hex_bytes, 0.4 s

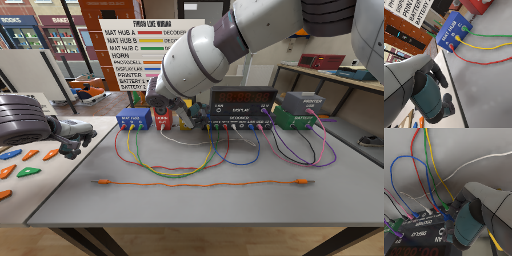R 79 272 533, 88 5 46, -8 100 4, 0, tips 23 43 133, 27 71 135, 9 56 78. L -422 334 361, -37 92 8, 0 9 -100, 6, tips 24 -39 133, 26 -77 135, 8 -54 93. Base. Head 0 33. Camera 393, 0 55 84, 100 0 0

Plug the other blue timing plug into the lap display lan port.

86C7ED8B2800800800FFF8008008007FC80C80D80080080F800800800800800800F29800800800800800800800800800800800800800800
